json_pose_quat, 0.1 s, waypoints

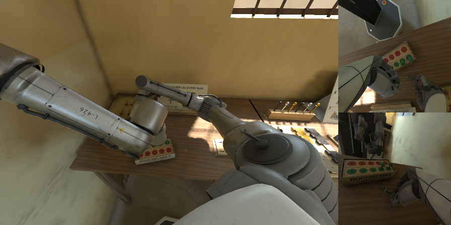R 557 -188 859, -22 -8 -97, -37 93 1, 0, tips 19 46 122, 19 58 123, 7 48 69, -11 46 62. L 456 -192 959, 80 -35 -49, 51 -5 86, 2, tips 17 -39 134, 25 -58 135, 9 -56 135, -11 -46 60. Base. Head -34 43. Camera 124 -49 1387, 60 -41 -69, -57 -82 0
{"right": {"position": [0.557, -0.188, 0.859], "rotation": [0.119, 0.185, -0.975, 0.020], "gripper": 0.000, "thumb": [0.019, 0.046, 0.122], "index": [0.019, 0.058, 0.123], "middle": [0.007, 0.048, 0.069], "ring": [-0.011, 0.046, 0.062]}, "left": {"position": [0.456, -0.192, 0.959], "rotation": [0.443, 0.682, 0.530, 0.240], "gripper": 0.002, "thumb": [0.017, -0.039, 0.134], "index": [0.025, -0.058, 0.135], "middle": [0.009, -0.056, 0.135], "ring": [-0.011, -0.046, 0.060]}, "base": [0.000, 0.000, 0.000], "head": [-0.601, 0.750]}

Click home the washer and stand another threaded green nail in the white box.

{"right": {"position": [0.582, -0.155, 0.850], "rotation": [0.112, 0.232, -0.966, 0.025], "thumb": [0.018, 0.051, 0.120], "index": [0.019, 0.056, 0.123]}, "left": {"position": [0.455, -0.183, 0.960], "rotation": [0.449, 0.702, 0.474, 0.285], "gripper": 0.000, "thumb": [0.019, -0.062, 0.125], "index": [0.023, -0.049, 0.132], "middle": [0.006, -0.044, 0.129], "ring": [-0.011, -0.047, 0.060]}, "head": [-0.594, 0.749]}
